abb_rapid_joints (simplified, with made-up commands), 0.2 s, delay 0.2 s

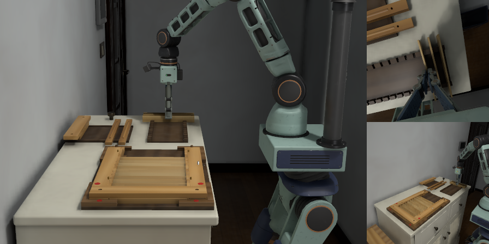R joints 8 23 -29 107 14 53 -44, 418 -240 30, 0 0 -100, 0 -100 0, 4. Torso joints 409. Base. Camera 389 1626 480, -1 -97 -25, -100 1 1
MoveAbsJ [8.2,23.0,-28.9,107.4,13.8,53.0,-43.8], v10, fine, tool0;
g_MoveTo 3.7;
Set_torso [408.6];
Set_base [0.0,0.0,0.0];

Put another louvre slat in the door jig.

MoveAbsJ [7.5,21.1,-29.4,106.2,12.5,55.7,-42.6], v100, fine, tool0;
g_MoveTo 0.0;
Set_base [0.0,0.1,0.0];
